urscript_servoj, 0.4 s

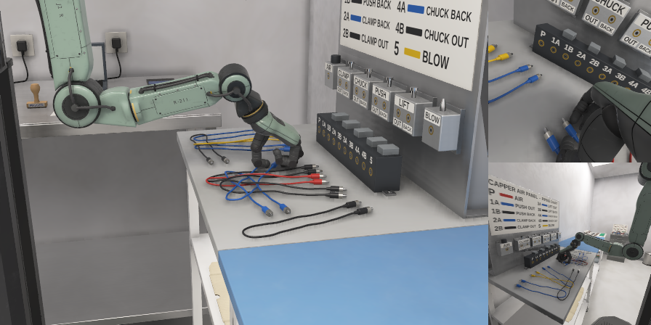R joints 6 -4 106 12 -70 -4, 539 23 -3, -6 18 -98, 100 1 -6, 13, tips 22 34 129, 24 78 129, 8 53 90, -13 49 80. Torso joints 744. Base. Camera 219 -1326 477, 17 93 -32, 98 -18 -1
servoj([0.1049, -0.0632, 1.8505, 0.2157, -1.2211, -0.0624])
rq_move(227)
set_thumb([0.022, 0.034, 0.129])
set_index([0.024, 0.078, 0.129])
set_middle([0.008, 0.053, 0.090])
set_ring([-0.013, 0.049, 0.080])
set_torso([0.744])
set_base([0.000, 0.000, 0.0000])

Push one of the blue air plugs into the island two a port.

servoj([0.1054, -0.0641, 1.8527, 0.2161, -1.2220, -0.0627])
rq_move(224)
set_index([0.022, 0.080, 0.132])
